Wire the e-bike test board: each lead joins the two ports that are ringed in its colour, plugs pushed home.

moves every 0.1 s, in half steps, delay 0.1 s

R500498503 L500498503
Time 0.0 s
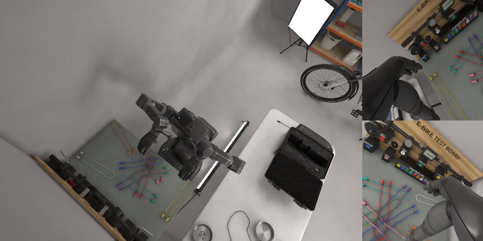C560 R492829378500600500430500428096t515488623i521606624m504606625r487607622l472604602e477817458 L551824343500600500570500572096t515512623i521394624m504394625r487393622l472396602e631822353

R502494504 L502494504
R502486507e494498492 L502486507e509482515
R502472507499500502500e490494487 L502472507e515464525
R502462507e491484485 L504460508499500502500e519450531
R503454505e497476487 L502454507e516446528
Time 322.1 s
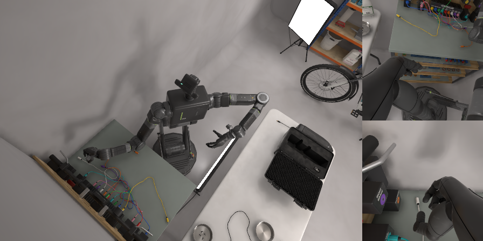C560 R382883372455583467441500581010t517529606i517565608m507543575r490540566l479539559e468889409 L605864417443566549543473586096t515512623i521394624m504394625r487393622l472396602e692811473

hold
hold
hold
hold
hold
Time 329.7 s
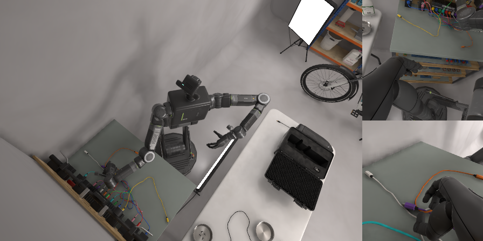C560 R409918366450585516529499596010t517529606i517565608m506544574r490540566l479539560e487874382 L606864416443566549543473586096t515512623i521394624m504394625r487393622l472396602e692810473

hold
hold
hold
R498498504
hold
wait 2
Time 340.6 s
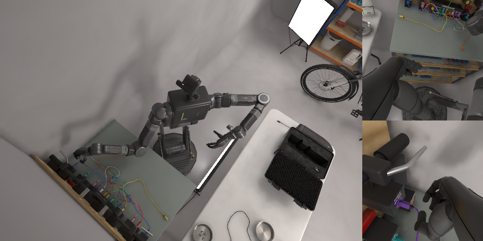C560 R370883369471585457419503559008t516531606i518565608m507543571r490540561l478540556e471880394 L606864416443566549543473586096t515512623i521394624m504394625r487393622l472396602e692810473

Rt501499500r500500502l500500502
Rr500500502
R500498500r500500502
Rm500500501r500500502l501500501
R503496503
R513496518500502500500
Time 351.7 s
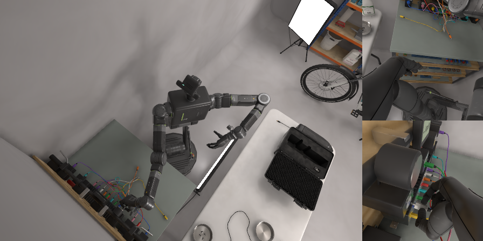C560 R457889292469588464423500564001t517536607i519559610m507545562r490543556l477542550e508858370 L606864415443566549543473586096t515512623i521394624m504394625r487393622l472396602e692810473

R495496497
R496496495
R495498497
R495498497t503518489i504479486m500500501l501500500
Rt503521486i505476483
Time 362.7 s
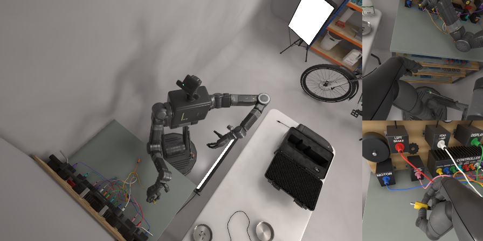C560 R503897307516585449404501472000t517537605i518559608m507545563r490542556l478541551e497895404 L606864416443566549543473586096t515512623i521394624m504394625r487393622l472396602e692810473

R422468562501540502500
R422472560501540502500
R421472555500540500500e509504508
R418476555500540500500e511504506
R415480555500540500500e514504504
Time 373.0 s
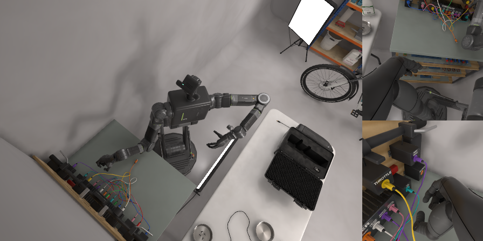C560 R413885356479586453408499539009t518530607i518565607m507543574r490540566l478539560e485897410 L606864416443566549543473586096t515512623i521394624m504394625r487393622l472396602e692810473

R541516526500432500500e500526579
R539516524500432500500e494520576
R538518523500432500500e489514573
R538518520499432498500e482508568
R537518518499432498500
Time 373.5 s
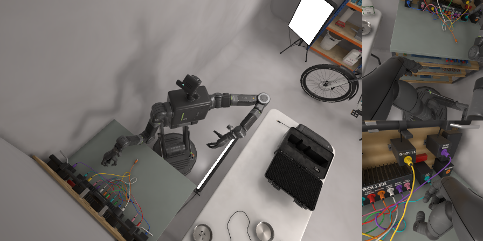C560 R424889363509586449402499481009t518530607i518565607m507543574r490540566l478539560e484903430 L606864416443566549543473586096t515512623i521394624m504394625r487393622l472396602e692810473

R536520517499432498500
R536520517502432499500
R537520515502432499500
R536522514499430498500
R536522514499430498500
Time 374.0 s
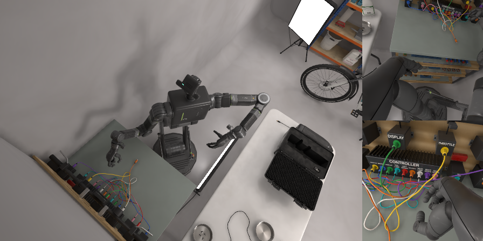C560 R434895368536586464430500429009t518530607i518565607m507543574r490540566l478539560e478902444 L606864416443566549543473586096t515512623i521394624m504394625r487393622l472396602e692810473

R536522514499432498500
R536522514502432499500e465484509
R535524512502432499500e461482504
R533524511500432500500e448472519
R533526511500432500500e437462528
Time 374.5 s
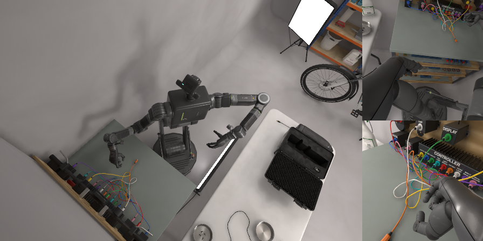C560 R444901373551585491483500401009t518530607i518565607m507543574r490540566l478539560e469898449 L606864416443566548543474586096t515512623i521394624m504394625r487393622l472396602e692810473

R535526512502432499500e433456524
R533528511502432499500e434452512
R532530509500434500500e436450502
R529530509499438498500e441452493
R528532508502442499500e446452483
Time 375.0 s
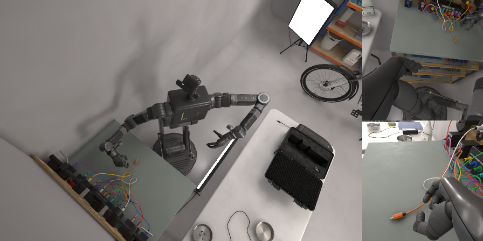C560 R452908377547585522542501409009t518530607i518565607m507543574r490540566l478539560e452887453 L606864416443566548543473586096t515512623i521394624m504394625r487393622l472396602e692810473

R525532507502446499500e458462473
R520530504500452500500e468468469
R514530504500468500500e479478479
R510526502500484500500e487486491
R507516502500494500500e496494498
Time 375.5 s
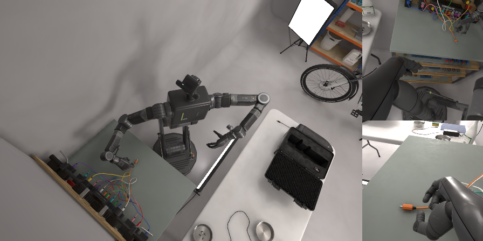C560 R456917380536585540574501432009t518530607i518565607m507543574r490540566l478539560e442878448 L606864416443566549543473586096t515512623i521394624m504394625r487393622l472396602e692810473

R503504500
hold
hold
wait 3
R500500497
hold
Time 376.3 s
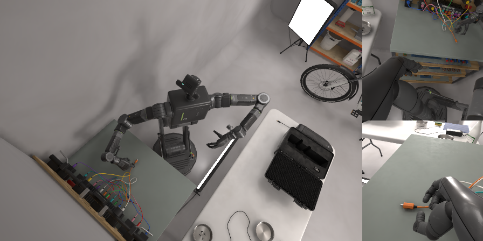C560 R456918380535585540575501433009t518530607i518565607m507543574r490540566l478539560e441877447 L606864416443566549543473586096t515512623i521394624m504394625r487393622l472396602e692810473

hold
R503498497
hold
hold
R514504507
R526512515
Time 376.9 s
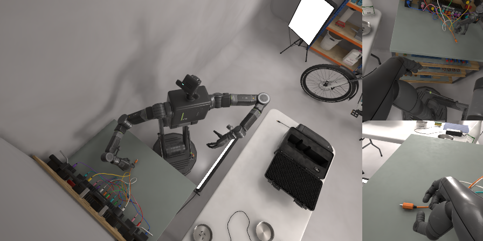C560 R456918380535585540575501433009t518530607i518565607m507543574r490540566l478539560e441877447 L606864416443566549543473586096t515512623i521394624m504394625r487393622l472396602e692810473

R535524520
R538530520499498498500
R532534515
R519534510
R508528503
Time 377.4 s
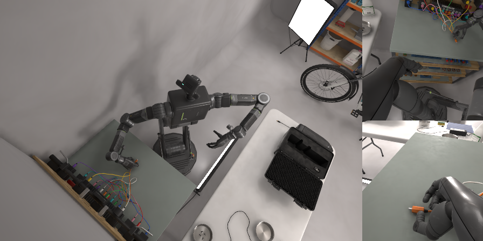C560 R464925384535585540575500434009t518530607i518565607m507543574r490540566l478539560e445881452 L606864416443566549543473586096t515512623i521394624m504394625r487393622l472396602e692810473

R504520499
hold
hold
R500500500
Rl501500500
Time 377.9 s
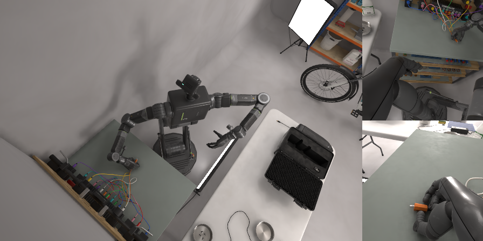C560 R465929385535585539575499434009t518530607i518565607m507543574r490540566l478539560e446882453 L606864416443566549543473586096t515512623i521394624m504394625r487393622l472396602e692810473

hold
hold
hold
Rt500504499i501496500
hold
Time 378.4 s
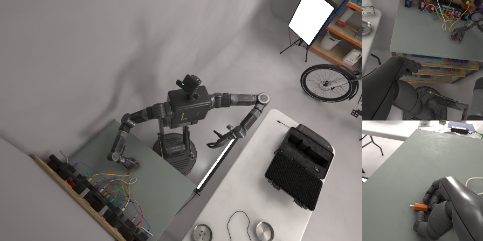C560 R465929385535585539575499434009t518530607i518565607m507543574r490540566l479539560e446882453 L606864416443566549543473586096t515512623i521394624m504394625r487393622l472396602e692810473

Rt500504500i501495501
Ri500495500
Rt500500499i500497499
Rt502514492i503485491m500500498r500500498l500500498
Rt504526483i506476482m500500497r500500497
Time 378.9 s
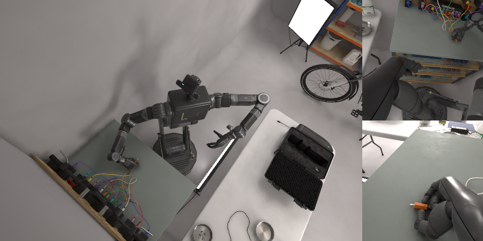C560 R465929385535585539575500434004t518533607i518560608m507543574r490540566l479539560e446882453 L606864416443566549543473586096t515512623i521394624m504394625r487393622l472396602e692810473

Rt505531478i507473478m500500497l500500497
Rm500500497r500500497
Ri506474480m500500497r500500497l501500497
Rt504529478m500500497r500500497
Rt504529477i507473479m500500497r500500497l501501498
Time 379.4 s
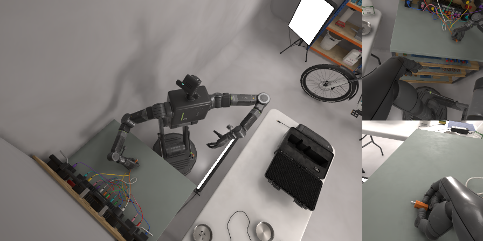C560 R464929385535585540575500434000t518536606i519558606m507543570r490540562l479539556e446882453 L606864416443566549543473586096t515512623i521394624m504394625r487393622l472396602e692810473

Ri507472478m500500497r500500497l500500498
R502498499
R499484498m500500497r500501497l500500498
R497468500500502500500
R490452501498510501500
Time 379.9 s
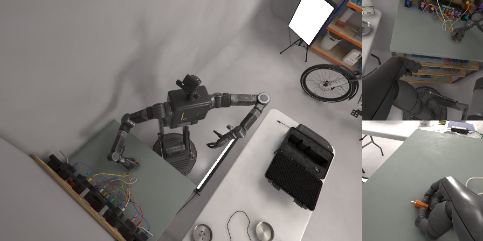C560 R464928385535585540575500434000t518537606i518558607m507543566r491540558l479540553e446882453 L606864416443566549543473586096t515512623i521394624m504394625r487393622l472396602e692810473

R483442502500518500500t504529477m500501498r499501499l500501499
R476444502501532502500
R471456504503544500500
R467466505504554502500m500501500r500502499l500501499
R463470506504558502500
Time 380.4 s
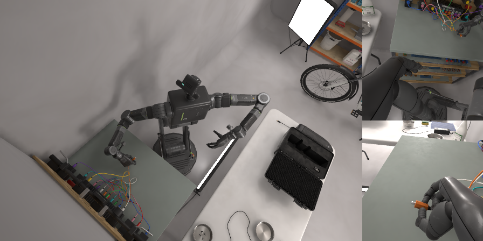C560 R460916385542585532560500420000t517537606i518559607m507544563r490542556l478541552e446880460 L606864416443566549543473586096t515512623i521394624m504394625r487393622l472396602e692810473

R458474507504562502500
R453476507503566500500
R451480505503564500500
R447482506503566500500
R446484505504566499500
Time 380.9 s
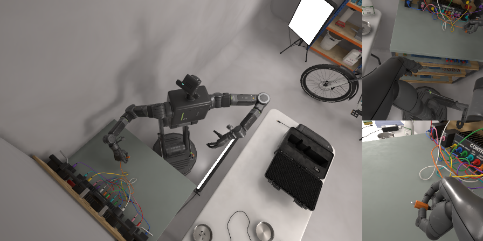C560 R448910386553585507508503400000t517537606i518559607m507545563r490543556l478542551e453881474 L606864416443566549543473586096t515512623i521394624m504394625r487393622l472396602e692810473

R444486506504566499500
R441488506504566499500
R439490505504566499500
R436494505504564499500
R435496504503564497500
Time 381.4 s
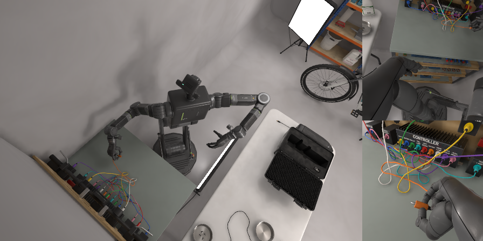C560 R433906387550584480452507413000t517537606i518559607m507545563r490543556l478542551e460883482 L606864416443566549543473586096t515512623i521394624m504394625r487393622l472396602e692810473

R432496504503566497500
R430498502503566497500
R425500502503568497500
R423502500503566497500
R421504500502566496500
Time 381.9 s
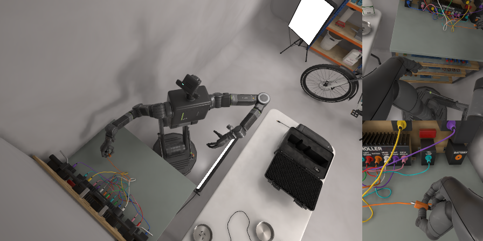C560 R414906387533584457412511453000t517537606i518559607m507545563r490543556l478542551e464887480 L606864416443566549543473586096t515512623i521394624m504394625r487393622l472396602e692810473

R416506498500566497500
R412508496500566497500
R410510493502568496500
R407514490502566496500
R406516486500562497500
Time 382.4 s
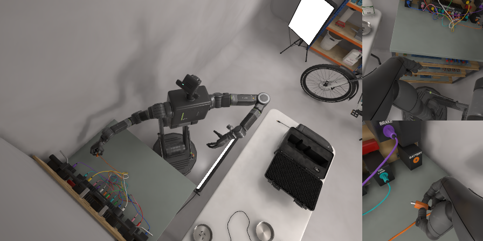C560 R391908387507583445402515509000t517537606i518559607m507545563r490543556l478542551e463892465 L606864416443566548543473586096t515512623i521394624m504394625r487393622l472396602e692810473

R406520483502558499500
R408522479502554499500
R415522475500542500500
R423524472500530500500
R434524470500518500500
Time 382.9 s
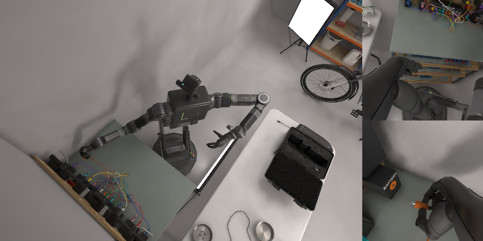C560 R367913382483583447418517554000t517537606i518559607m507545563r490543556l478542551e455890443 L606864416443566548543473586096t515512623i521394624m504394625r487393622l472396602e692810473

R446522468
R462518472
R476512478
R490506485
hold
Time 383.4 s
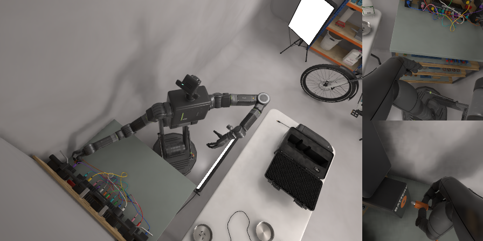C560 R354919376479583449422518560000t517537606i518559607m507545563r490543556l478542551e448882431 L606864416443566549543473586096t515512623i521394624m504394625r487393622l472396602e692810473

hold
hold
hold
R502498499
hold
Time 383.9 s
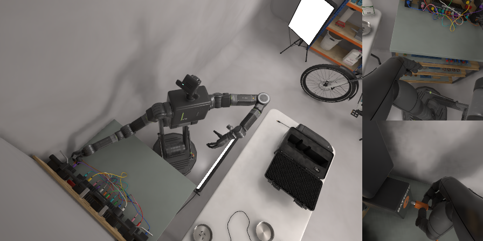C560 R353920375479583449422518560000t517537606i518559607m507545563r490543556l478542551e448882430 L606864416443566549543473586096t515512623i521394624m504394625r487393622l472396602e692810473

hold
hold
hold
hold
R500502494503506497500
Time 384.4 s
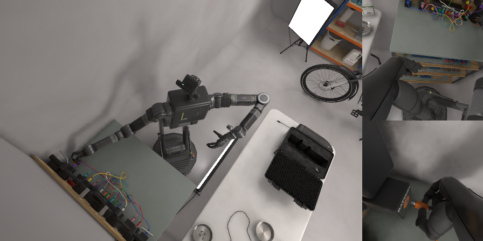C560 R353920375479583449422518560000t517537606i518559607m507545563r490543556l478542551e447882430 L606864416443566549543473586096t515512623i521394624m504394625r487393622l472396602e692810473

R499506490507510496500
R498504489
R498500491
R498498494
R498496494
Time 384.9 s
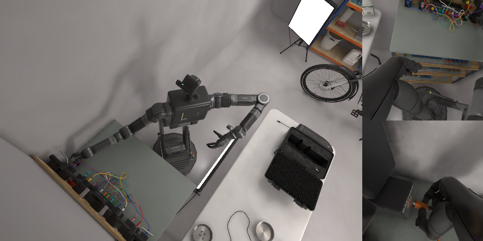C560 R352921373479585453425517564000t517537606i518559607m507545563r490543556l478542551e446879426 L606864416443566549543473586096t515512623i521394624m504394625r487393622l472396602e692810473

R498496494
R496496493
R496496493
R498496491500500500500
hold
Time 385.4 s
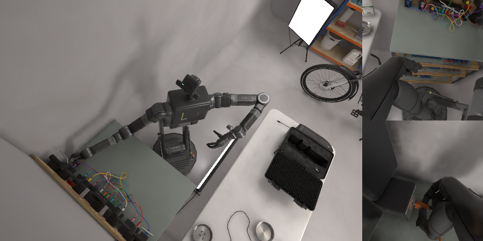C560 R351921372479585453425517564000t516537606i518559607m507545563r490543556l478542551e445878425 L606864416443566549543473586096t515512623i521394624m504394625r487393622l472396602e692810473

R500494494
hold
hold
R500490494495504504500
R501488492491508508500
R497486487492508509500
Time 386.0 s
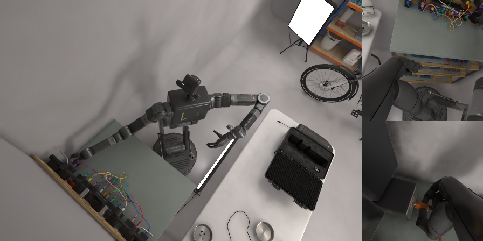C560 R351921372478585452426517565000t516537606i518559607m507545563r490543556l478542551e445878424 L606864416443566549543473586096t515512623i521394624m504394625r487393622l472396602e692810473

R494484481495508507500t507528476
R493482480498506504500
R492482478
R492482478498502501500
R492482478
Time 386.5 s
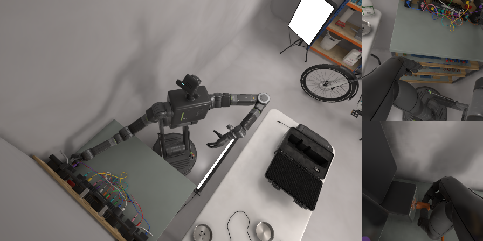C560 R350921371472583452430517569000t514539605i518560607m507545563r490543556l478542551e446877422 L606864416443566549543474586096t515512623i521394624m504394625r487393622l472396602e692810473

hold
R496482483t509527478i508469476
hold
R494482484
hold
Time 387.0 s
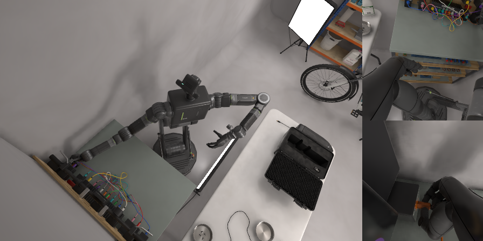C560 R350920369472583452431518570000t514540605i518561607m507545563r490543556l478542551e445876421 L606864416443566549543474586096t515512623i521394624m504394625r487393622l472396602e692810473

R494482484498498504500
hold
hold
R494482484
R493480482
R491480481
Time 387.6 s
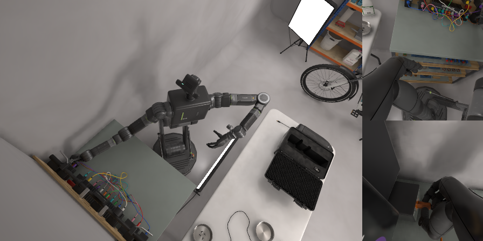C560 R350920369472583452431517571000t513540604i518561607m507545563r490543556l478542551e445876420 L606864416443566549543473586096t515512623i521394624m504394625r487393622l472396602e692810473

R491480481
R491480481
hold
R491480481498498504500
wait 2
R496488493t509523483i507470479r500499501l500500501
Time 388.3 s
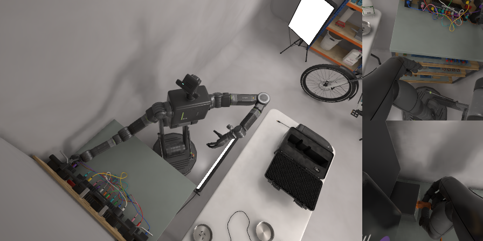C560 R350920369472583452432517571000t512541604i518562608m507545563r490543556l478542551e445875420 L606864416443566548543474586096t515512623i521394624m504394625r487393622l472396602e692810473

R501494502t507511492i504481489m500499505r500498503e500508518
R503498503t505496501i500497498m500498508r500499505l500499504e500508518
Rt504490502i499503500m500499507r500498506l501498505
R507498499t504489502i499504500m499500506r500499506
R507498502t502491502i499504500m499501506
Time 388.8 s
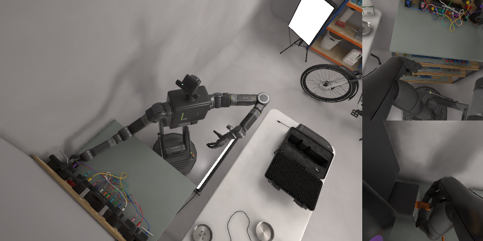C560 R350920369471582451431517570005t517534606i518563608m507543570r490541561l478540555e445877422 L606864416443566548543473586096t515512623i521394624m504394625r487393622l472396602e692810473

R511496509t501497500i500502500m499500505r500500505l500500502
R512490516t500501500m500500504r500500505
R518484527i500499500r499500506l500500502
R520476536i500498500r500500501
R524474543m500500499r500500499
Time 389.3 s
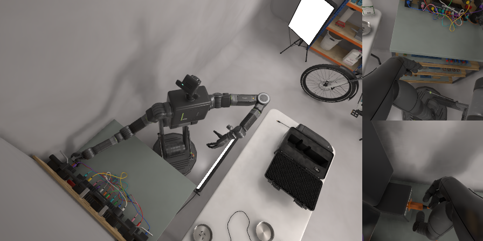C560 R353918374471582451430517570011t518529607i517566608m506543576r490540569l478540558e447880426 L606864416443566549543473586096t515512623i521394624m504394625r487393622l472396602e692810473

R523476541
R515484527m500500498l501499501
Rr500500499
hold
hold
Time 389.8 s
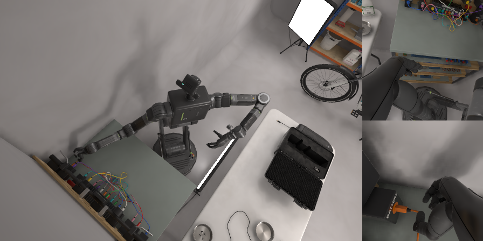C560 R356914381471582451430517570009t518530607i518565608m506543574r490540567l479539560e450885434 L606864416443566549543473586096t515512623i521394624m504394625r487393622l472396602e692810473

hold
R497508487500496500500
R492520478498492501500
R488526474498486501500
R489524475498484501500
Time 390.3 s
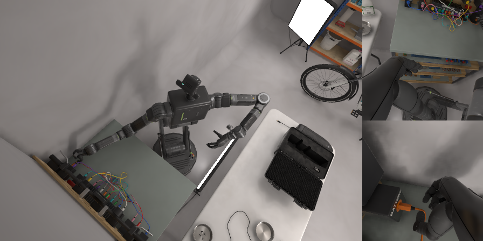C560 R355917378473582450428517567009t518530607i518565608m506543574r490540566l479539560e449884432 L606864416443566549543473586096t515512623i521394624m504394625r487393622l472396602e692810473

R491518481498486501500
R497512487498492501500
R499504493500496500500
hold
hold
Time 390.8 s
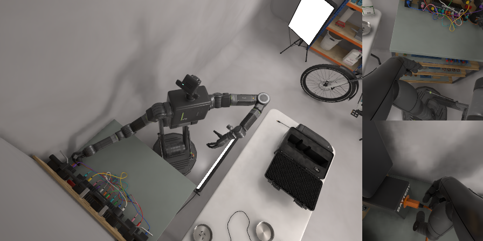C560 R353921374477582447422517561009t518530607i518565608m506543574r490540566l479539560e448883431 L606864416443566549543473586096t515512623i521394624m504394625r487393622l472396602e692810473

hold
Rt500505500i501495500
hold
Ri501495500
Ri500495500
Ri500495500
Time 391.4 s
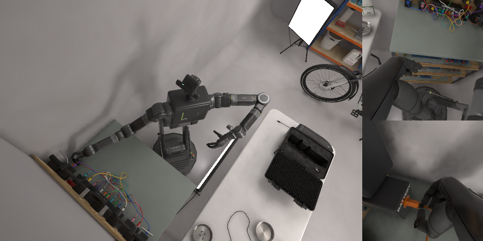C560 R353921374477582447422517561002t518534607i519560608m506543574r490540566l479539560e448882431 L606864416443566549543473586096t515512623i521394624m504394625r487393622l472396602e692810473

Rt499501500i500495500
Rt500502500i501495500
Rt500503499i501495499
Rt500504500i501495499
Ri501495499
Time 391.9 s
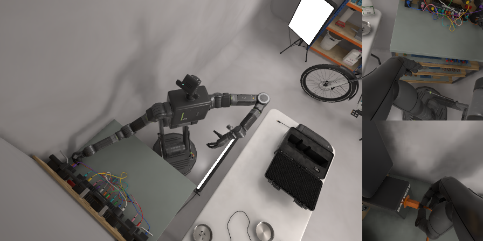C560 R353921374477582447422517561000t518537606i519553608m506543574r490540566l479539560e448882431 L606864416443566549543473586096t515512623i521394624m504394625r487393622l472396602e692810473

Rt500504500
Rt500501498i500497498
Rt501506496i501493495m500500498r500500498l500501498
Rt501510494i502490493m500500497r500500497l500500497
Rt500507497i501493496m500500497r500500497l501500497
Rm500500497r500500497l501500497
R503496497t500505498i501494497m500500497r500500497
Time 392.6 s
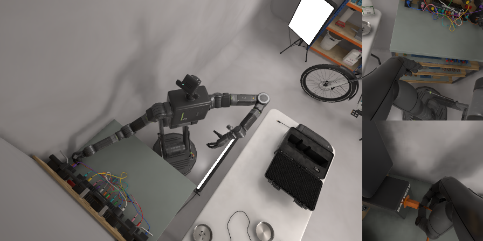C560 R353921374477582447422517561000t518538606i519551608m506543571r490540564l479539557e448882431 L606864416443566549543473586096t515512623i521394624m504394625r487393622l472396602e692810473

R503492495t500506498m500500497r500500497l500500498
R502488490m500500497r500500497l500500498
R498488489m500500497l500500498
R494488484t500507497i501493496m500500497r500501497l500501498
R491488481t501508496i502491495m500500497l500501498
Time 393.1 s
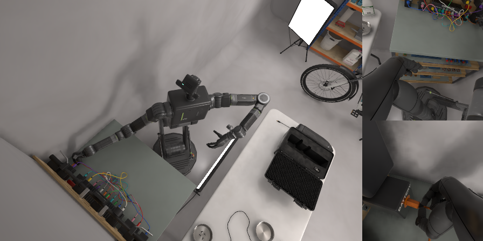C560 R353921374477582447423518561000t518538606i519552608m506543567r490540560l479539553e448882430 L606864416443566549543473586096t515512623i521394624m504394625r487393622l472396602e692810473

R489488478t501509495i502490494
R487488476t501510495i502489494m500501498r499501498l500501499
R486486475t501511494i502488493
R486484472m500501499r500501499l500501499
R485484471t501510495r500502499
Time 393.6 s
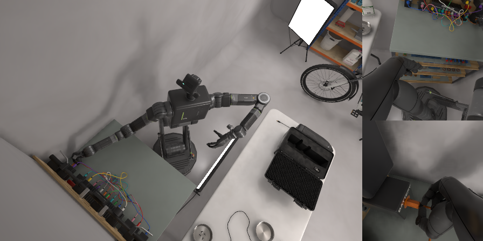C560 R353921374477582448423518561000t518539605i520552607m506544563r490541557l478541551e447881429 L606864417443566549543474586096t515512623i521394624m504394625r487393622l472396602e692810473

R484482469i502489494
R482482468
hold
hold
hold
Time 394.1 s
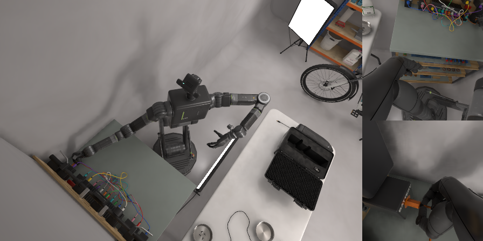C560 R353921374477582448423518562000t518540604i519552606m506545563r490543556l478542551e447881428 L606864417443566548543474586096t515512623i521394624m504394625r487393622l472396602e692810472

R481480466
R480480465
R479478463
R477478462
hold
R495504494500500500500
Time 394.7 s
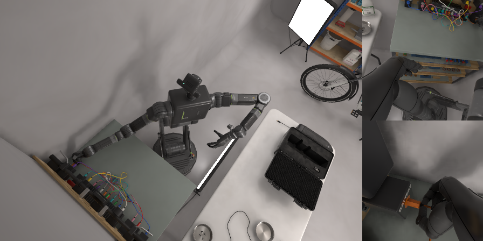C560 R353921374478583448423518562000t518540604i519553606m506545563r490543556l478542551e447880428 L607864417443566548543474586096t515512623i521394624m504394625r487393622l472396602e692810472

hold
R496506493503500497500
hold
hold
hold
